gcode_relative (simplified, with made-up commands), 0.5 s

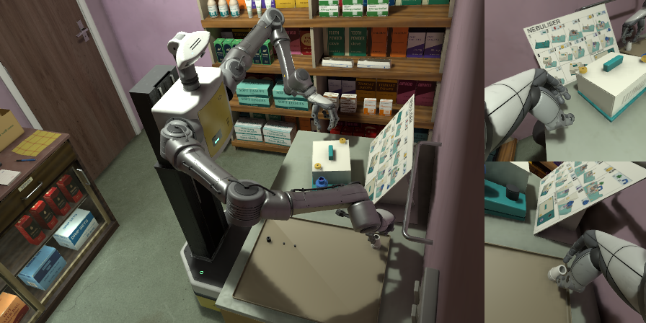R 752 -199 60, 0 0 -100, 40 92 0, 18, tips 15 26 134, 16 75 135, 7 46 80, -11 44 71. L 462 289 110, 9 -36 -93, -99 3 -11, 31, tips 15 -27 134, 26 -74 135, 7 -74 135, -11 -44 71. Base. Camera 832 -1061 1168, -39 65 -65, 91 37 -18

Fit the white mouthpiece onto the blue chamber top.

T1 G91 G1 X0.6 Y-0.1 Z-5.8 A0.0 B-0.3 C0.0 S8.8
T1 M100 (thumb) 0.7 3.0 0.0
T1 M100 (index) 0.1 -5.0 0.1
